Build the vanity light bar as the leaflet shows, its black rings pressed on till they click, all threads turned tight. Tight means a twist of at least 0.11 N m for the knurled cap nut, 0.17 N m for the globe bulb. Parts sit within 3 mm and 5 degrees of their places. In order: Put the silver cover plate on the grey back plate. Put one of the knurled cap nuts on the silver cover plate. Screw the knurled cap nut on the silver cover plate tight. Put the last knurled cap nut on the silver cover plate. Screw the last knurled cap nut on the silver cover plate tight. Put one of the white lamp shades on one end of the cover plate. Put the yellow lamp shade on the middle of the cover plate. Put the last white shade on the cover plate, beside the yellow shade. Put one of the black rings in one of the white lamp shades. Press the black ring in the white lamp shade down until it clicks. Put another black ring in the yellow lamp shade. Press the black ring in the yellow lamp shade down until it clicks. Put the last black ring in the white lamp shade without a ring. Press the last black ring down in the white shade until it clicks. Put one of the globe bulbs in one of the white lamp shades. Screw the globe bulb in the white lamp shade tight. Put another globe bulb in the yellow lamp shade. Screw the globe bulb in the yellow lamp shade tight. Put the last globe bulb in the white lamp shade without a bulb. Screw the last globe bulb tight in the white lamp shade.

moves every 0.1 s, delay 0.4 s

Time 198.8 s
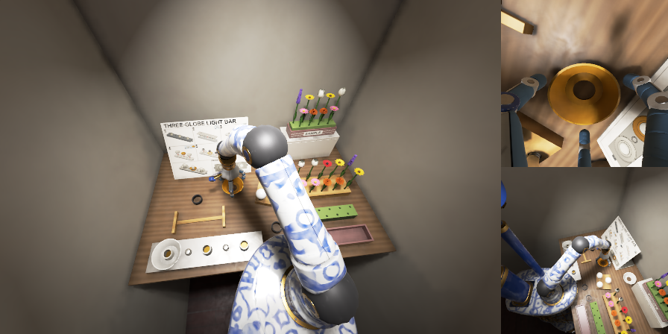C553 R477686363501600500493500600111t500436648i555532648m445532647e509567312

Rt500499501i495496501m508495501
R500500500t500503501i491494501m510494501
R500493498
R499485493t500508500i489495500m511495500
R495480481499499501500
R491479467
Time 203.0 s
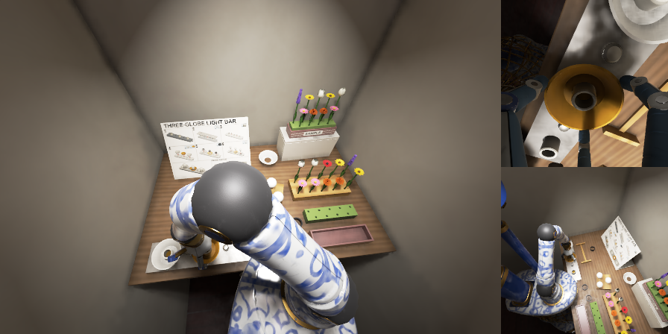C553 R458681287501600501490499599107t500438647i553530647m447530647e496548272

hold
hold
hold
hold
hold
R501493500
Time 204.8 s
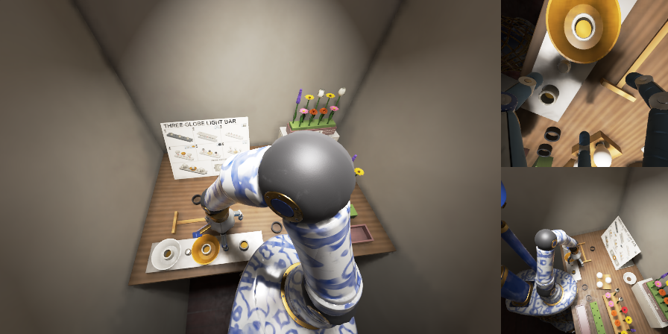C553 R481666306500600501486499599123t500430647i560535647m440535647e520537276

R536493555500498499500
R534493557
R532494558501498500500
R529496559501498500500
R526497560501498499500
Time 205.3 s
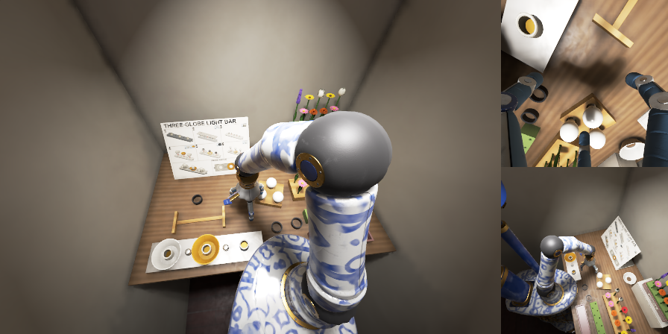C552 R502661333500600500483500599124t500430647i560535647m440535647e529539285

R523499562501498499500
R521501563501498500500
R518505564501498500500
R515508564501498500500
R510514563501498500500
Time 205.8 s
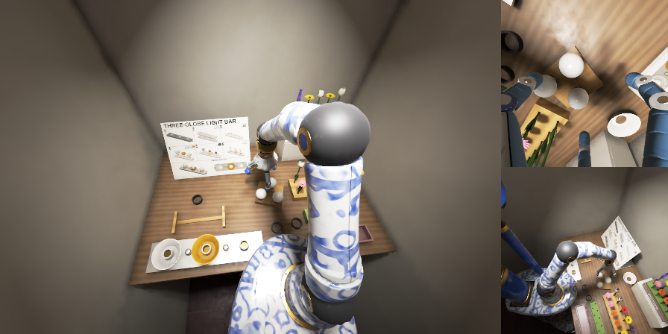C553 R517658364500600500479500598124t500430647i560535647m440535647e533548302

R507520560501498500500
R503527550
R501531537501499500500
R499530522
R498524511501499500500
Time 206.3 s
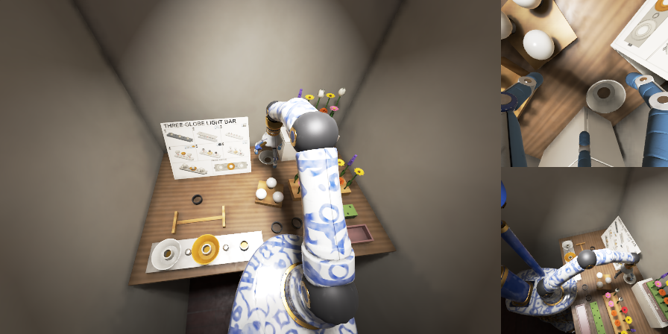C553 R525661397500600499475501597124t500430647i560535647m440535647e535571324

R497514504
R498506501
R499502500501500500500
hold
hold
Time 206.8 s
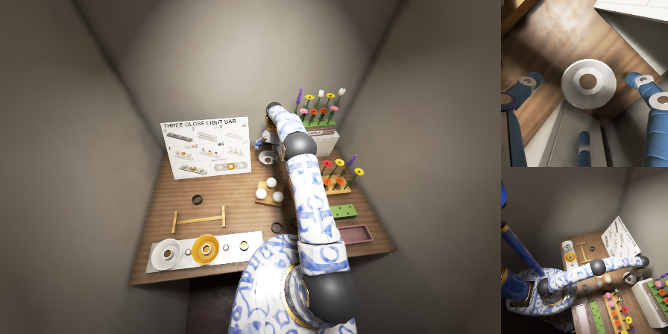C553 R526674410500600499473501596124t500430647i560535647m440535647e535590333

R500505501
R499510502
R499516503
R499519503t500503500i499499500m502499500
R500520502t500504500i497498500m503498500
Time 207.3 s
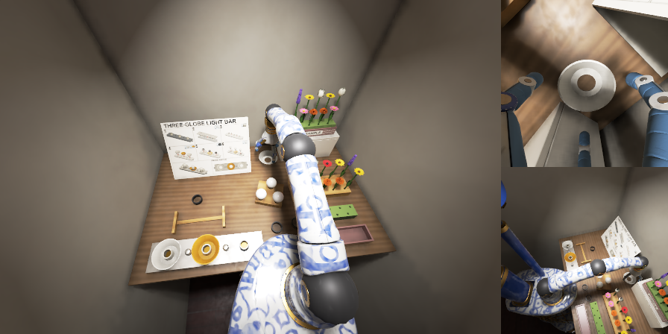C553 R526675410500600500473500596124t500430647i560535647m440535647e535590333

R500519500t500507501i493496501m507496501
R500515500t500504500i497499500m503498500
R500511500t500508500i494497500m506496500
R500506501t500507499i498499499m503498499
R500503500i497498500m503498500
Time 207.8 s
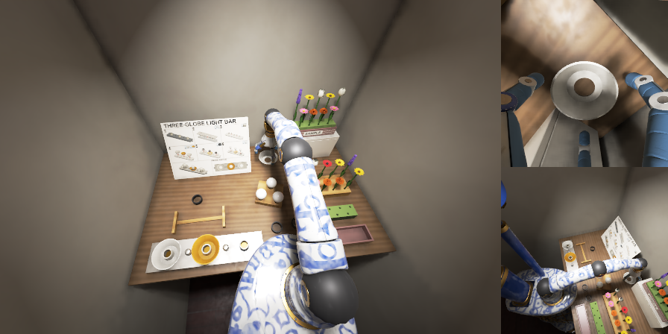C553 R526683412500600500473500596119t500433647i559534647m442534647e535597334

Rt500495500i500499500m501500500
Rt500498501i495496501m506496501
R500499500t500503501i491494501m510494501
R500491499i491495500
R500481497500501500500t500508500i490495500m510495500
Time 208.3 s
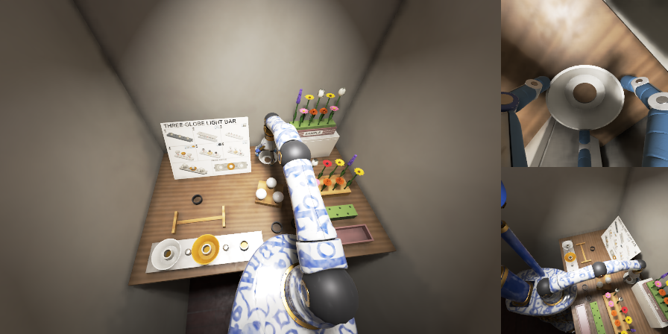C553 R526687412500600500473500596106t500440646i554531647m446531646e535599335

R501471488500503500500
R501464476500504500500i491496500
R499463461500505500500
R497466448500505500500e494432463
R494473440499505500500
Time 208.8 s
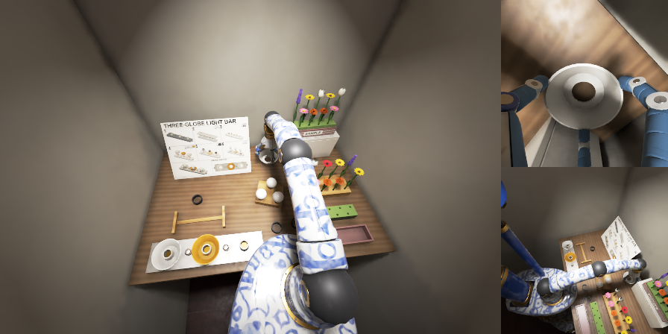C553 R526682411500600500474500597103t500438647i551529647m449529647e535591333

R490478436499505500500
R487484436499506500500
R484487435499506500500
R481491435498506500500
R478494436498505500500
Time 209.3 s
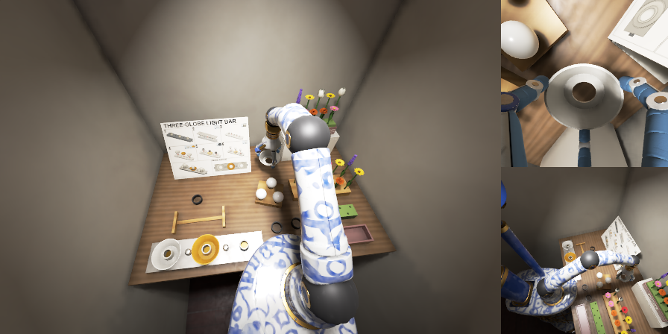C552 R524665387500600501482499598103t500439647i551529647m449529647e533558314

R475498438498505500500
R473502438499505500500
R470507440499506501500
R469512444499506501500
R471520454498505500500
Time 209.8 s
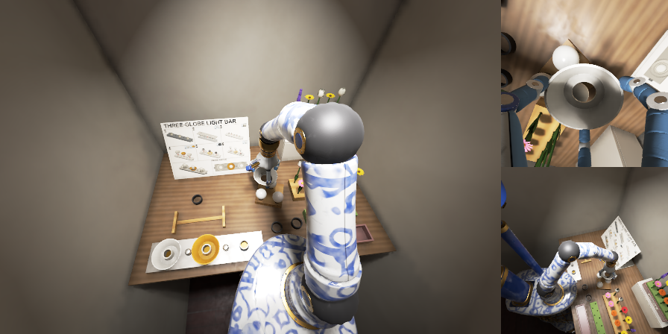C553 R515659354500600501492499600103t500439647i551529647m449529647e530542292

R477526466499504500500
R485526480
R493522490499502501500
R498513497
R500506499
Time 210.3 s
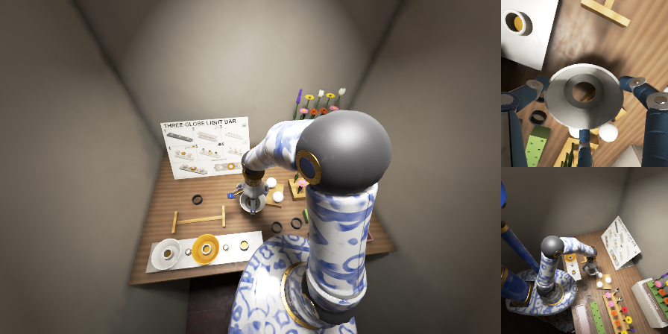C552 R501665327501600501502499600103t500439647i551529647m449529647e525539282

R500501500
hold
hold
hold
B496499500
